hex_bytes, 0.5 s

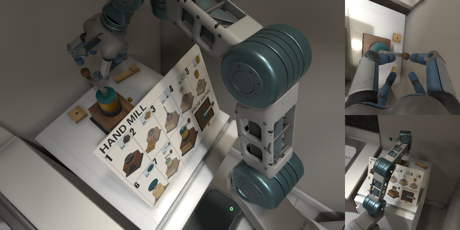R -195 449 417, -49 87 8, -25 -23 94, 56, tips 0 -37 157, 37 0 158, 0 37 158, -37 0 157. Base. Camera 696, 4 87 49, 100 -5 0

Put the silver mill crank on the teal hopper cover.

7067AB63766989D9D3A66800800800800800800800800800800800800800800800
